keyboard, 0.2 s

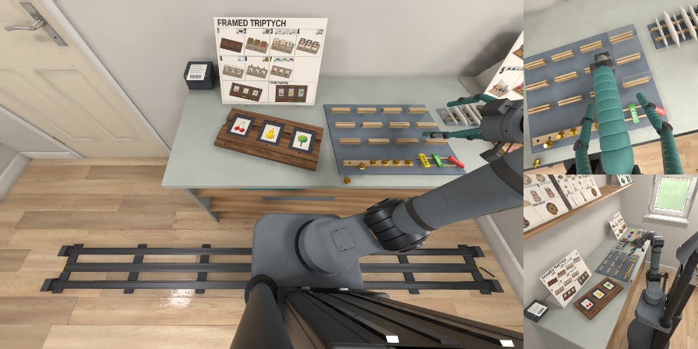R 607 437 416, 0 75 66, 89 -30 34, 113. Base. Camera 564, 0 89 47, 100 0 0

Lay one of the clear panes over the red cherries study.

> d36 r1 s2 i5 q1 l1
